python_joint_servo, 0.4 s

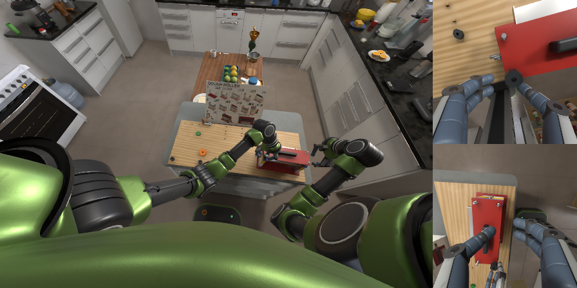R joints 39 4 124 29 -97 144, 428 -440 1164, 0 0 -100, -99 -14 0, 29, tips 0 -24 145, 12 23 146, -12 23 146. L joints -43 26 79 37 -87 115, 448 -217 1081, 0 -1 -100, -37 -93 0, 38, tips 0 29 146, 12 -26 146, -12 -26 147. Torso joints 839. Base. Head 8 62. Camera 96 4 1825, 47 6 -88, 13 -99 0
right.servo_j([0.687, 0.066, 2.163, 0.498, -1.694, 2.512])
right.gripper.move(0.029)
right.move_thumb(0.000, -0.024, 0.145)
right.move_index(0.012, 0.023, 0.146)
right.move_middle(-0.012, 0.023, 0.146)
left.servo_j([-0.754, 0.446, 1.371, 0.644, -1.521, 2.008])
left.gripper.move(0.038)
left.move_thumb(0.000, 0.029, 0.146)
left.move_index(0.012, -0.026, 0.146)
left.move_middle(-0.012, -0.026, 0.147)
torso.move(0.839)
base.move(0.000, 0.000, 0.000)
head.move(0.133, 1.081)

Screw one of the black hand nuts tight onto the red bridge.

right.servo_j([0.687, 0.069, 2.156, 0.498, -1.692, 2.510])
right.move_middle(-0.012, 0.023, 0.147)
left.servo_j([-0.790, 0.500, 1.284, 0.635, -1.482, 2.013])
left.gripper.move(0.036)
left.move_thumb(0.000, 0.027, 0.145)
